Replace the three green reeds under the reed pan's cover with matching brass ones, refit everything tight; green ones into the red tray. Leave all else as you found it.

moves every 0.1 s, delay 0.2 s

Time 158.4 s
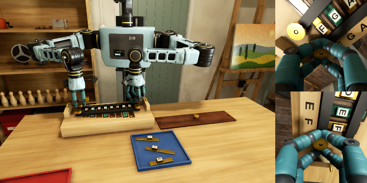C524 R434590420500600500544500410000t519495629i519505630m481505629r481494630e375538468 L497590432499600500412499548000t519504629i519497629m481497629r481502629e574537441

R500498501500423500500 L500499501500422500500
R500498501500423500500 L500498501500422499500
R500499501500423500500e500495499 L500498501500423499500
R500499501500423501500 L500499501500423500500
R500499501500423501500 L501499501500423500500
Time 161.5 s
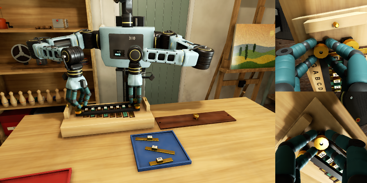C524 R434589420500600500564500577013t519486631i519514631m481515631r481485631e375536468 L497589432500600500491500400014t518515631i519485631m481484631r481515631e573540441

R500500501500579500500 L500500501500578501500
R500500501500579500500e500502500 L500499501500578501500
R501499501499578500500 L501499501500578500500
R501499501499578500500 L501499501499578500500
R501499501499578500500 L501499501499578500500e499493499
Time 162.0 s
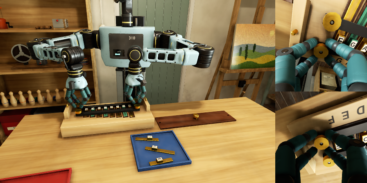C524 R434589420500600500597500476013t519486631i519514631m481514631r481485631e375537468 L497589432500600500407500464013t519515631i519485631m481485631r481514631e573538441

R500499501500578499500e500501500 L500500501500578500500
R500500501500578499500 L500499501500578500500
R500500501500578500500 L500500501500578500500
R500499501500578500500 L501499501500579500500
R500499501500578500500 L501499501500579500500
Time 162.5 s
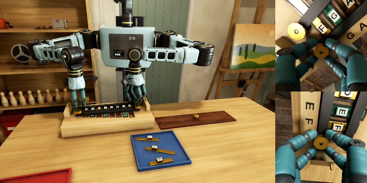C524 R434589420500600500523500403013t519486631i519514631m481514631r481485631e375537468 L497589432500600500426500567013t519515631i519486631m481485631r481514631e573536441

R501499501499579500500e500500500 L501499501500578500500
R501500501499579500500 L500500501500578500500
R501501501499578500500 L500501501500578500500
R500501501500565500500 L500502501500565500500
R500501501500541500500 L501501501500542500500
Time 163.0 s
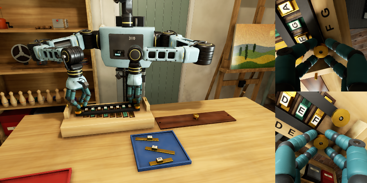C524 R434589420500600500423500437013t519486631i519514631m481514631r481485631e375538468 L497589432500600499527500596013t519515631i519486631m481485631r481514631e573535441

hold
R501500501500506500500
hold
L500500501
Rt500506500i500494500m500495500r500505500 L500500500500499500500t500494500i500505500m500506500r500494500
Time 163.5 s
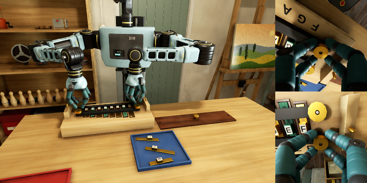C524 R434590420500600500401500490013t519486631i519514631m481514631r481485631e375539469 L497590432500600500576500565013t519515631i519486631m481485631r481514631e574535441

R500499501500498500500 L500500501500498500500
R500499501500496500500t500506500i500494500m500495500r500505500 L500500501500496500500t500494500i500505500m500506500r500494500
R500499501500494500500t500502500i500494500m500495500r500505500 L500499501500495500500t500494500i500505500m500506500r500494500
R500499501500494500500t500500499i500495499m500499500r500505500 L500499501500494500500i500506500m500506500
R500499501500494500500i500499499r500503500 L500499501500494500500t500498499i500504499m500502499r500497499
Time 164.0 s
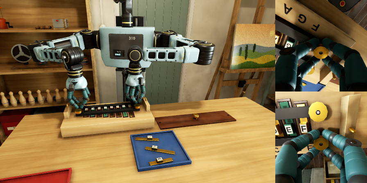C524 R434590420500600500401500488002t519491632i519509632m481510631r481490631e375539469 L497590432500600500575500567003t519509632i519490631m481491632r481509632e573535441

R501500501500490500500t500508497i500489495m500490496r500509496 L501500501500490500500t500493496i500510495m500511494r500489494
R501500501500472500500t500515494i500480489m500481490r500518490 L501500501500471500500t500487493i500518490m500520489r500480489
R500499501500450500500i500481490 L501499501500450500500t500483490i500523486m500525484r500476485e500499500
R500499501499433500500m500485492 L500499501500433500500i500522486m500524485
R500499501499426500500t499511494i500480489m500484491r500518490e500493499 L500499501500426500500i500522486m500524485r500477485
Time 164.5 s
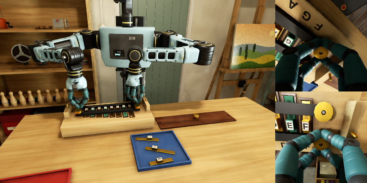C524 R434590420500600500405500467000t519495630i519506631m481505630r481493630e375539468 L497590432500600500559500581000t519505631i519494630m481494631r481505630e573535441

R500499501500424500500t499513493i500478487m500481489r500520488 L500499501500423500500r500477486
R500499501500423500500t499514492i500476485m500479487r500522486 L500499501500423500500
R500499501500423500500 L500499501500423500500
R500499501500422500500m500480488r500522487 L500498501499423500500
R500499501500422501500 L500498501499422500500i500522487
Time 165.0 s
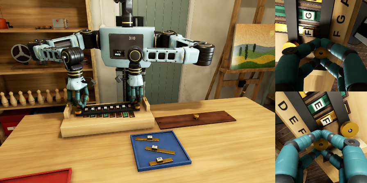C524 R434590420500600500481500402000t519496630i519506631m481504629r481494630e375538469 L497590432500600500460500592000t519505630i519494630m481495630r481502629e573536441

R500499501500423501500e501496498 L501499501500422500500
R500499501500423501500 L501499501500423500500
R500499501500423500500 L501499501500423500500e499501500
R500498501500423500500t500514493 L500499501500423500500
R500499501500423500500 L501499501500423500500r500481488
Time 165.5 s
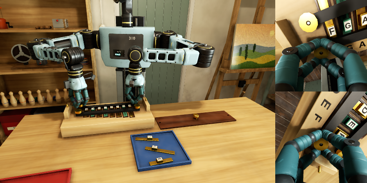C524 R434590420500600500578500438000t519496629i519506631m481504629r481494630e375537468 L497590432500600500400500506000t519505630i519495630m481495630r481502629e573538441

R500499501500422501500 L501499501500423500500
R500499501500422501500e501495498 L501499501500423500500
R500499501500422501500 L501499501500422500500
R500499501500423500500 L501499501500422500500
R500499501500423500500 L501499501501422500500
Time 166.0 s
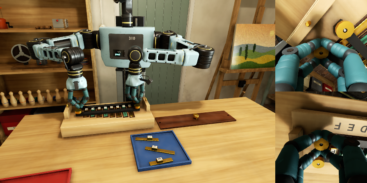C524 R434590420500600500591500541000t519496630i519506631m481504629r481494630e375536468 L497590432499600500448499414000t519505630i519495630m481495630r481502629e573539441

R500499501500423500500 L501499501501423500500e498501500
R500499501500423501500 L501499501500423500500
R500499501500423501500 L501499501500423500500
R500499501500423500500 L501499501500423500500
R500499501500427500500e501497499 L501499501501427500500t499485492m500523486
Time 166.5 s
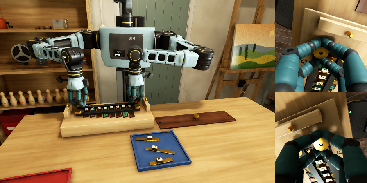C524 R434590420500600500505500600000t519496630i519506631m481504629r481494630e375535468 L497590432500600500553500415000t519505630i519494630m481495630r481502629e573540442

R500499501500447500500 L501499502501447500500
R500499501500470500500 L500499501500470500500
hold
hold
Rt500509496i500482491m500486493r500515492
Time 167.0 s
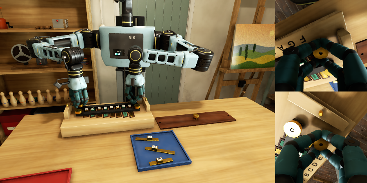C524 R434590420500600500433500574000t519496630i519506631m481504629r481494630e375534468 L497590432500600500597500477000t519503629i519496629m481495630r481501629e573542442

hold
R500498501499501500500t500508496i500485492m500488494r500513493 L500498501500502500500t499488494i500518490m500520488r500484490
R500498501499503500500t499501499i500494496m500497498r500505497 L500497501500503500500t499497498i500507496m500509495r500495497
R500497501500517500500t499493501i500504499m500506501r500496500 L500497501500517500500t499507501i500494501m500495500r500508501
R500497501500540500500t500491501i500508500m500510501r500492501 L501497501500539500500t499511502i500489502m500490501r500513502
R500498501500560500500t500492501 L501497501500560500500t499512502i500488502m500488502r500514503
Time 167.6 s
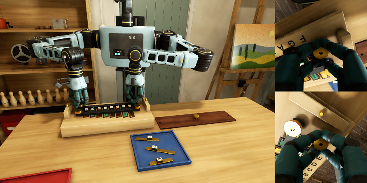C524 R434590420500600500434500575000t519494630i519507631m481505630r481493630e375534468 L497590432500600500597500476000t519504629i519496629m481496630r481502629e573542442

R500499501500572500500m500507501r500494501e501501499 L501499501500572500500t500509501i500490501m500490501r500511502
R501500501500576500500m500503500r500498500 L500500501500577500500t500503500i500496500m500496500r500504500
R501499501500578500500m500501500 L500500501500578500500t500499500i500501500m500499500
R501499501500578500500e501502499 L500499501499578500500i500502500m500502500r500498500
R500499501500578500500 L501499501499578500500
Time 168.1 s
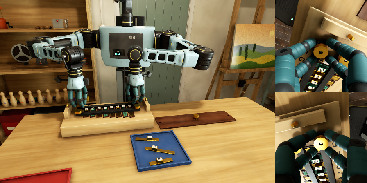C524 R434589420500600500514500599012t519485631i519514631m481515631r481485631e375535468 L497589432500600500545500411017t519517631i519484631m481484631r481516631e573540442

R500500501500578500500 L501499501499578500500
R500500501500578500500e501501499 L501500501500579500500
R501500501500579500500 L500500501500579500500
R501499501499579500500 L500500501500578500500
R501499501499578500500 L500499501500578500500
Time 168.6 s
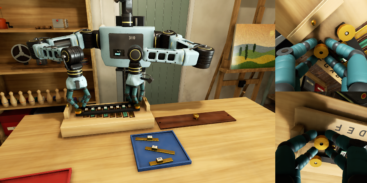C524 R434589420500600500595500532013t519485631i519514631m481515631r481485631e375536468 L497589432500600500440500420013t518515631i519485631m481486631r481514631e573539441

R500499501500578500500e501501499 L501499501500578500500
R500500501500578500500 L501499501500578500500
R500499500500578500500 L501500501500578500500
R501499501499578500500 L500500501500578500500
R500499501499578500500e500501500 L500500501500578501500e502495500
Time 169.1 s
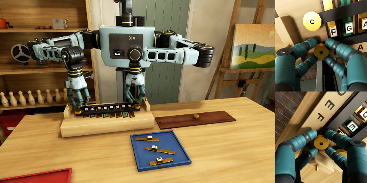C524 R434589420500600500570500429013t519485631i519514631m481515631r481485631e375536468 L497589432500600500402500518013t518515631i519485631m481486631r481514631e573537441

R500500501499578500500 L500499501500578501500
R500500501500578500500 L501499501500578501500
R501500501500579500500 L501499501500578500500
R501499501500579500500e500502500 L501500501500579500500
R501500501499578500500 L500500501500579500500
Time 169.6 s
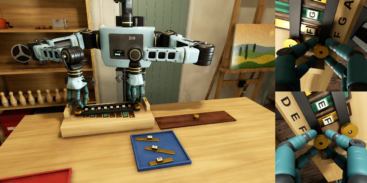C524 R434589420499600500468500405013t519485631i519514631m481515631r481485631e375537468 L497589432500600500472500596013t518515631i519485631m481486631r481514631e573536441

R500500501499578500500 L500501501500578500500
R500501501499565500500 L500501501500565500500
R500501501500542500500 L500501501500541500500
hold
L501500501500506500500
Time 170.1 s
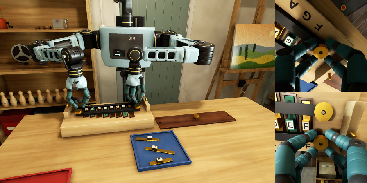C524 R434589420500600500402500480013t519485631i519514631m481515631r481485631e375539468 L497590432500600500569500572013t518515631i519485631m481486631r481514631e573535441

hold
hold
R501499501499498500500t500505500i500495500m500496500r500505500 L500499501500498500500t500495500i500505500m500505500r500494500
R501499501499496500500 L500499501500496500500
R500499501500494500500t500505500m500496500 L500499501500495500500t500494500i500505500m500505500r500494500
R500499501500494500500t500505500i500495500m500496500r500505500 L500500501499494500500t500494500i500505500m500505500r500494500
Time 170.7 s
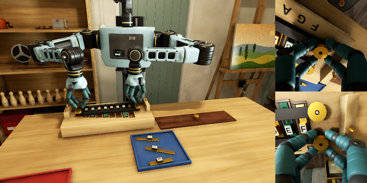C524 R434590420500600500401500490011t519486631i519514631m481515631r481486631e375539468 L497590432500600500576500565011t518514631i519486631m481486631r481513631e573535441

R500499501500494500500i500495500m500496500r500505500 L500500501499494500500t500494500i500506500m500505500r500499500
R500500501500490500500t500500499i500499500m500496500r500499500 L500500501500490500500t500499499i500504499m500501499r500498499
R500500501500471500500t500504498i500495498m500496499r500505498e500496499 L500500501500471500500t500494496i500510495m500510495r500488494
R500500501500450500500t500510495i500486493m500487494r500515493 L501500500500450501500t500488493i500518490m500519490r500479489e502499501
R501499501500433500500t500516492i500477487m500480488r500524487 L501499501500433501500t500483491i500524485m500525485r500474484
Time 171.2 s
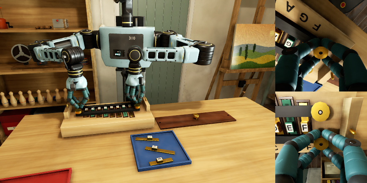C524 R434590420500600500402500481001t519492632i519509632m481510631r481490632e375539469 L497590432500600500570500572000t519507632i519492632m481491632r481509632e573535441

R501499501500426500500t499516492i500477486m500480488r500523487 L501499501500426500500t500485492r500478486
R501498501500424500500r500519488 L501499501500423500500
R500498501500423500500t499512494m500483490 L501499501500423500500i500521487
R500498501500423500500r500520488 L501499501500423500500
R500498501500423500500e500496499 L501499501500423500500
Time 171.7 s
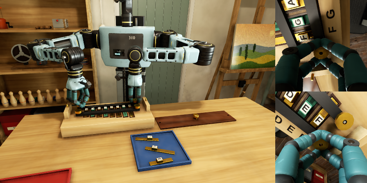C524 R434590420500600500450500413000t519498629i519504629m481503628r481497629e375538468 L497590432500600500492500600000t519505630i519495630m481493630r481504630e573535441

R500499501500423500500 L501499501500423500500e499503500
R500499501500422500500 L500499501500422500500
R500499501500422500500 L500499501500422500500
R500499501500423501500 L500499501500423500500
R500499501500423501500i500479487e501495498 L501499501500423500500
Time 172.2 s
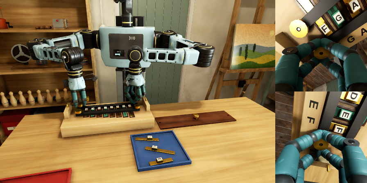C524 R434590420500600500554500416000t520498629i519504629m481503628r481497629e375537468 L497590432500600500408500538000t519505630i519495630m481494630r481504630e574537441

R500499501500423501500 L501499501500423500500
R500499501500422500500 L501499501500423499500
R500499501500423500500 L500499501500423499500e498501499
R500499501500423500500 L500499501500423500500m500520488r500481488
R500499501500423500500 L500499501500422500500
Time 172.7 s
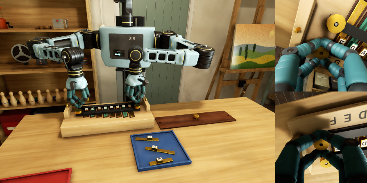C524 R434590420500600500600500510000t520498629i519504629m481503628r481497629e375535468 L497590432499600500424499435000t519505630i519495630m481496629r481502628e574539442

R501499501500422500500 L501499501500422500500
R500499501500422501500e500495499 L501500501500423500500
R500499501500423501500 L501500501500423500500
R500499501500423501500 L501499501500423500500
R500499501500423500500 L501499501500423500500
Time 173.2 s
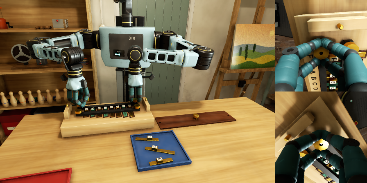C524 R434590420500600500537500593000t520498629i519504629m481503628r481497629e375535468 L497590432500600500523500403000t519505630i519495630m481496629r481501628e573541442

R500499501500427500500 L501499501500427500500
R500499501500447500500 L501500501500447500500
Rt499512493
R500499501500489500500 L501500501500489500500
hold
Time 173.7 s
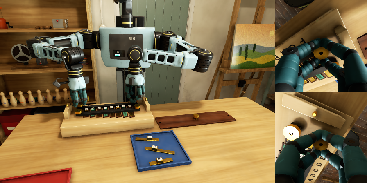C524 R434590420500600500440500580000t520498629i519504630m481503628r481497629e375535468 L497589432500600499595500469000t519505630i519495630m481495630r481501628e573543442

Rt499510495i500482490m500486492r500517490
Rt499508496i500484492m500488494r500515492
R500498501t499511494i500481489m500485491r500518489 L500498501
R500495501t499512493i500478487m500482489r500520487 L500495501
R501490501 L501490501
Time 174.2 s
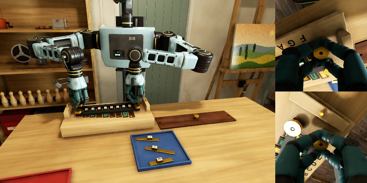C524 R434590420500600500432500573000t520498629i519504630m481503628r481497630e375535468 L497590432500600500598500479000t519505630i519495630m481495630r481501628e573544442

R501485501t499510495i500482489m500486492r500517490 L501485501e501492499
R500484497500502500500t499508496i500485491m500489494r500514492 L502484498e502490499
R499486491500505500500 L506486493
R496490479500512500500i500485492 L512490482
R493492464500520500500 L520492468500501500500
